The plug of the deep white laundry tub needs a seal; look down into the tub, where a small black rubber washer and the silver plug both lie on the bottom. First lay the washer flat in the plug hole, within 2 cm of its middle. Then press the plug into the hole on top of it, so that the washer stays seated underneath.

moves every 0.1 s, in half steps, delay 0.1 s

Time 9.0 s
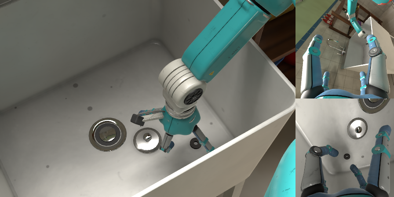C559 R511744366500600500555500584042t500472611i593500611m500528611r407500611e558640389 L440634255540507591586530460126t500573623i573500623m500427623r427500623e466669170

R500496500500498500500e462474505
Re462478502
Re460478501
Re459478499
Re460480498
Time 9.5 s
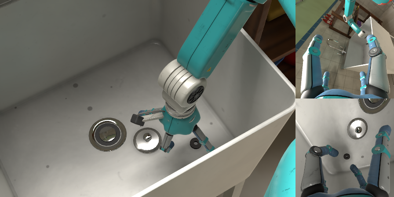C559 R511744366500600500554500584042t500472611i593500611m500528611r407500611e548632390 L440634255540507591586530460126t500573623i573500623m500427623r427500623e466669170

Re462482496
hold
hold
hold
R513506504
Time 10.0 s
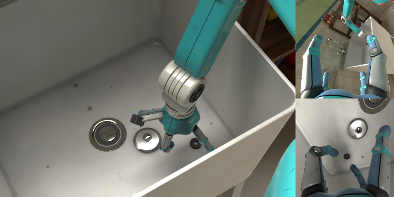C559 R511744366500600500554500584042t500472611i593500611m500528611r407500611e541629389 L440634255540507591586530460126t500573623i573500623m500427623r427500623e466669170

R524516510
R533526512
R538536512
R534544511
R527546510501500499500
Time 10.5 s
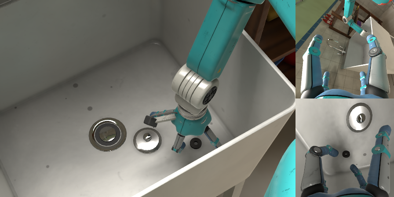C559 R519753370500600500554500584042t500472611i593500611m500528611r407500611e544634389 L440634255540507591586530459126t500573623i573500623m500427623r427500623e466669170

R520544505
R513540504e491532489
R509532503e489526489
R501524501
R501516499
